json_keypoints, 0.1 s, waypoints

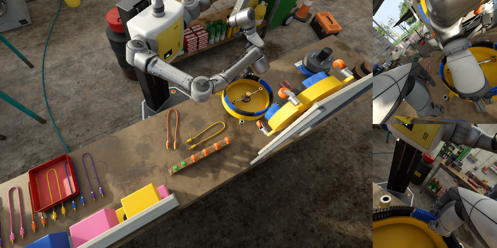R 519 144 118, -4 2 -100, -90 43 4, 10, tips 16 35 133, 26 61 136, 7 61 135, -11 47 60. L 543 241 213, 0 0 -100, -100 0 0, 34, tips 13 -16 134, 16 -86 135, 7 -47 80, -11 -43 71. Base. Camera 738 -670 1024, -26 36 -90, 80 60 0
{"right": {"points": [523.9, 141.1, 237.6, 532.7, 137.2, 117.1, 506.1, 149.9, 118.3], "thumb": [16.1, 35.3, 133.5], "index": [26.3, 60.7, 135.7], "middle": [7.3, 61.3, 135.1], "ring": [-10.9, 46.8, 60.2]}, "left": {"points": [543.2, 241.5, 332.7, 516.1, 241.2, 212.7, 570.3, 241.2, 212.7], "thumb": [12.9, -16.1, 134.4], "index": [16.5, -85.6, 135.4], "middle": [6.6, -47.3, 80.1], "ring": [-10.8, -43.4, 71.5]}, "base": [0.0, 0.0, 0.000]}

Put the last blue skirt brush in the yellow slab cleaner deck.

{"right": {"points": [523.9, 142.0, 243.6, 539.4, 134.2, 122.8, 499.4, 152.8, 124.6], "thumb": [15.1, 30.0, 133.8], "index": [26.3, 70.5, 135.7], "middle": [7.3, 69.5, 135.1], "ring": [-10.9, 45.3, 64.7]}, "left": {"points": [543.5, 241.3, 332.2, 516.4, 240.8, 212.2, 570.7, 240.9, 212.2], "thumb": [13.5, -16.2, 134.5], "index": [16.5, -85.0, 135.5], "middle": [6.9, -47.3, 79.9], "ring": [-10.8, -43.5, 70.6]}}
